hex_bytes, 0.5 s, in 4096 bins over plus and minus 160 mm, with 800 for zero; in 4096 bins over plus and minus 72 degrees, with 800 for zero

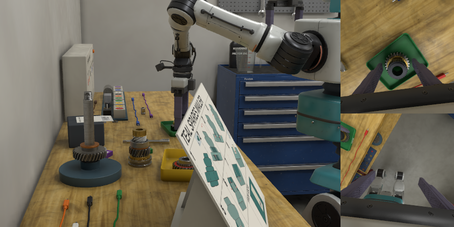R 407 112 1628, 0 100 0, 84 0 54, 128. L 41 397 1532, -1 100 0, 25 0 97, 86. Base. Camera 426, 0 23 97, 100 -1 0

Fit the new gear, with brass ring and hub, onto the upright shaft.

800800800800800800000802807818800800800A35800800800
